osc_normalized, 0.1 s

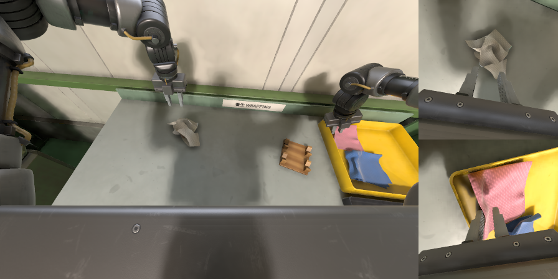R 513 -614 54, -6 -44 -90, -11 -89 44, 18. L 556 139 192, 0 0 -100, -6 -100 0, 37. Base. Head 0 58. Camera 119 0 602, 53 0 -85, 0 -100 0

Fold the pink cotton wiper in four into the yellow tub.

[0.004, 0.022, 0.034, 0.000, 0.000, 0.000, 0.67, 0.000, 0.000, 0.000, 0.000, 0.000, 0.000, 0.32, 0.000, 0.000, 0.000, 0.000, 0.000]
